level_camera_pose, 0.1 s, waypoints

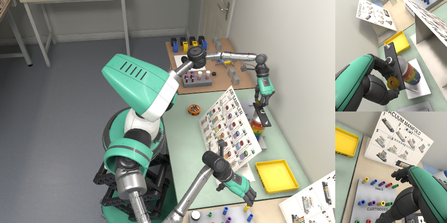R 266 940 481, 0 100 0, 97 0 -25, 96, tips 15 -12 123, 21 106 124, 4 106 125, -13 107 122, -28 104 102. L 485 968 1001, -1 100 1, -27 -2 96, 21, tips 15 -28 124, 24 -64 126, 5 -65 125, -10 -42 56, -22 -42 51. Base. Camera 1188, 1 72 69, 100 -2 0
R566735370500600500597500475096t500500500i500500500m500500500r500500500l500500500 L621742500499600501473498596021t500500500i500500500m500500500r500500500l500500500 B500500500

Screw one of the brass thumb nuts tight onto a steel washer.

L621742500499600501526500597007t502483495i498510497m500509497
